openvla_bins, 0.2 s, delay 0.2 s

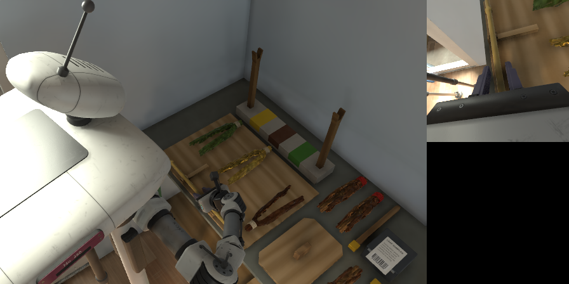R -46 185 1476, -49 -6 87, 79 -46 41, 30. Base. Camera 1289, 2 -64 -77

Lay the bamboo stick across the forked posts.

128 128 129 128 128 128 0 128 128 128
